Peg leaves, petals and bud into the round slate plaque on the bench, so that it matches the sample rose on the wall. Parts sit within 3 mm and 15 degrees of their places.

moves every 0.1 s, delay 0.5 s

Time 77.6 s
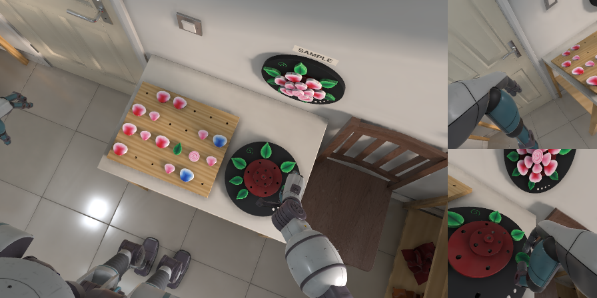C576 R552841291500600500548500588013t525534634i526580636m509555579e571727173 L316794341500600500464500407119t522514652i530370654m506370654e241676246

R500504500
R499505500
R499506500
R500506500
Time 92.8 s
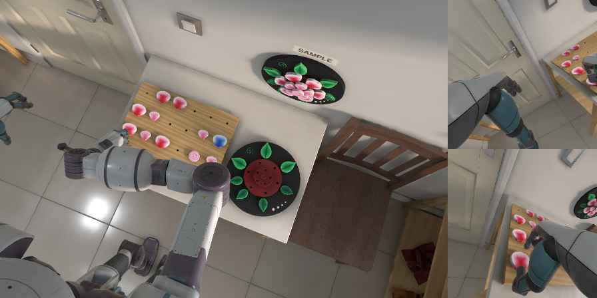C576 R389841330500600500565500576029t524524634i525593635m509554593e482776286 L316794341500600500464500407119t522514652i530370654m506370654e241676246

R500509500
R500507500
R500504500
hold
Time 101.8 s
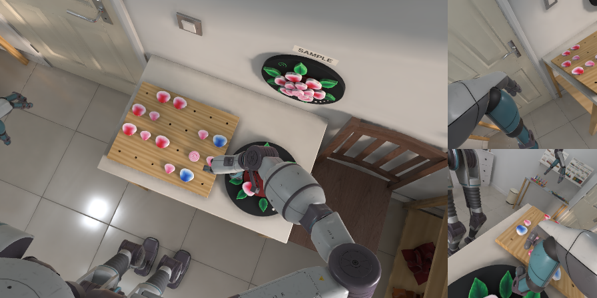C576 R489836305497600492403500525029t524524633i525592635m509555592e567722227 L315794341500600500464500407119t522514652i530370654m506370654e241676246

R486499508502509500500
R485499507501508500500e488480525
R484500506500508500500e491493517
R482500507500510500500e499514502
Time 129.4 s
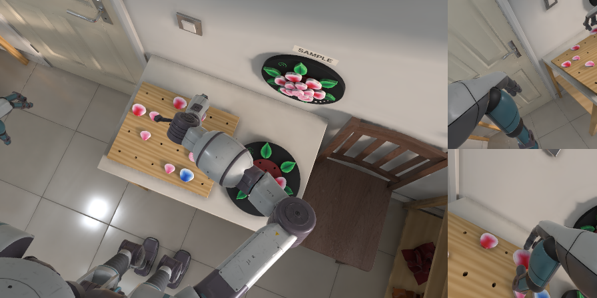C576 R470832358501600500543500590026t524526634i525589635m509555579e542758255 L316794342500600500464500407119t522514652i530370654m506370654e241676246

R557502462499493501500e520475442
R551506465500494501500e514478449
R543511471500495500500e509484460
R530514480500496500500
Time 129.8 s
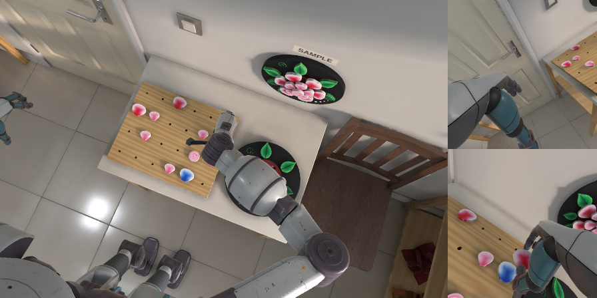C576 R495832341501600500533500594026t524526634i525589635m509555579e559749230 L316794341500600500464500407119t522514652i530370654m506370654e241676246

R516515490
R506511497
R501505500499500500500
R500501500
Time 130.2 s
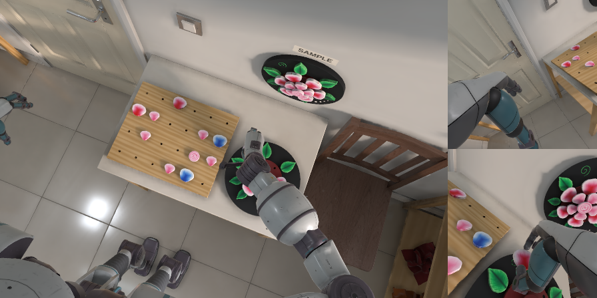C576 R519833325500600500523500597026t524526634i525589635m509555579e568739206 L316794341500600500464500407119t522514652i530370654m506370654e240676246

hold
hold
hold
hold
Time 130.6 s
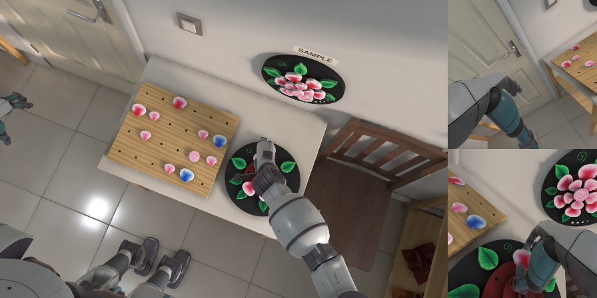C576 R527839319499600500519500598026t524526634i525589635m509555579e569738199 L316794341500600500464500407119t522514652i530370654m506370654e240676246

R500502500500500502500
R500504499500499504500
R500505498500499504500
R500504499501499503500
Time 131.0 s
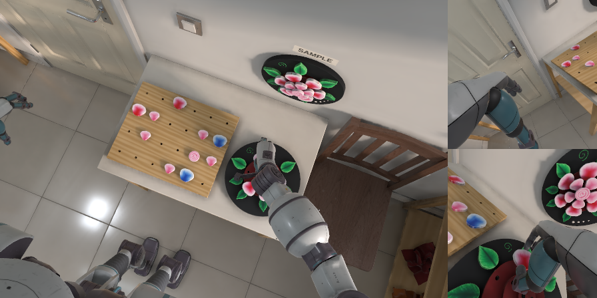C576 R527839319500600499519501598026t524526634i525589635m509555579e569738199 L316794341500600500464500407119t522514652i530370654m506370654e240676246

R500504499
R500505500500500501500
R500505500
R500505500
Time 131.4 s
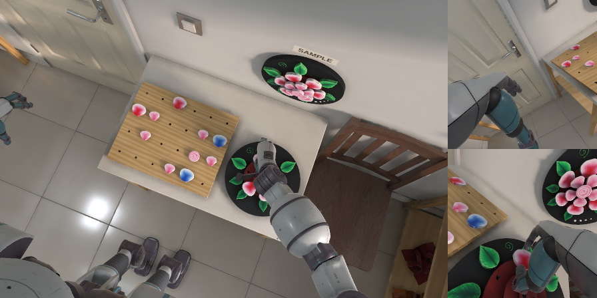C576 R527840319497600499519501598026t524526634i525589635m509555579e569738199 L315794341500600500464500407119t522514652i530370654m506370654e240676246

hold
hold
hold
Rt500505499i501496499
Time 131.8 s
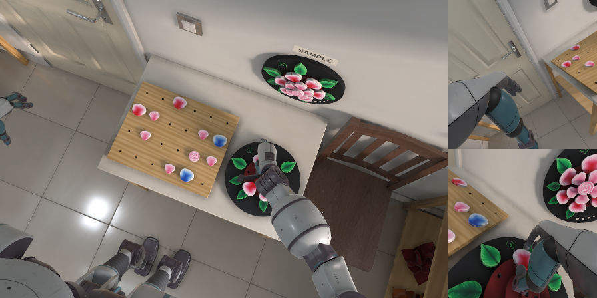C576 R527842319494600500518501598026t524526634i525589635m509555579e569738198 L316794341500600500464500407119t522514652i530370654m506370654e240676246

Rt500501500i500499500
Rt500499500i500501500
hold
Rt500498500i500502500
Ri500503500m500499506
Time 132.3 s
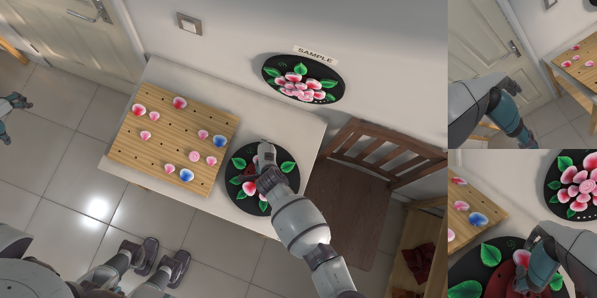C576 R527843319494600500518501598026t524526634i525589635m509555579e569739198 L316794341500600500464500407119t522514652i530370654m506370654e240676246

Ri500502500m500500507
Rt500500499m500501509
R498496501m500500508
R496489503500501500500m500500506
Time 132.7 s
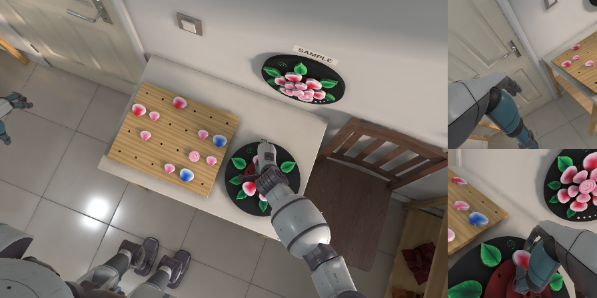C576 R527843319494600500518501598027t524525634i525590636m509555579e569739198 L316794341500600500464500407119t522514652i530370654m506370654e240676246

R486485511500504500500m500500504
R469485523500508499500e495510528
R454489534500511499500e489519546
R446494542500513498500e482527557
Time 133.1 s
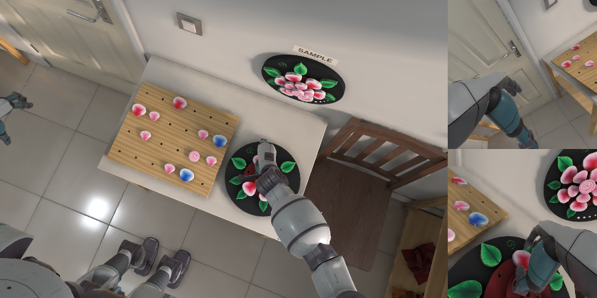C576 R527843319494600500518501598029t524524634i525593636m509554585e569739198 L316794341500600500464500407119t522514652i530370654m506370654e240676246

R443498544500513498500e475531564
R442500543500514498500e469531566
R442500543500514498500e463529567
R442499543500514498500e457526567
